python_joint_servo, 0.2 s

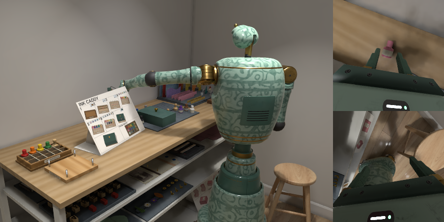R joints 1 -1 -4 101 38 -118 43, 351 -216 691, 0 0 -100, 0 -100 0, 110. L joints 70 78 -86 49 89 -70 -125, 358 810 898, -4 49 -87, 80 -50 -32, 45. Torso joints 335. Base. Camera -1596 676 1573, 94 -12 -32, -12 -99 2
right.servo_j([0.024, -0.016, -0.068, 1.762, 0.667, -2.053, 0.755])
right.gripper.move(0.110)
left.servo_j([1.220, 1.360, -1.494, 0.850, 1.557, -1.218, -2.176])
left.gripper.move(0.045)
torso.move(0.335)
base.move(0.000, 0.000, 0.000)

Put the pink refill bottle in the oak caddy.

left.servo_j([1.217, 1.356, -1.494, 0.840, 1.558, -1.211, -2.182])
